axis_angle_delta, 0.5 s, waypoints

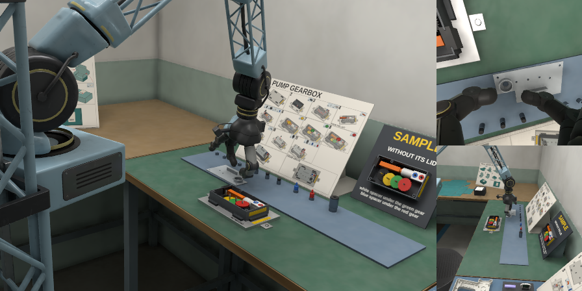R 710 -49 48, 8 14 -99, 48 86 16, 37, tips 0 -31 158, 30 124 157, 0 29 160, -30 125 157. Camera -465 -759 579, 79 53 -32, 57 -82 5

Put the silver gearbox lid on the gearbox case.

position: 0.2 -0.1 -2.4; rotation: 0.02 -0.06 1.00 0.5; gripper: 3.3; thumb: 0.0 0.1 0.0; index: 0.0 0.1 0.0; middle: 0.0 -0.1 0.0; ring: 0.0 0.0 -0.1
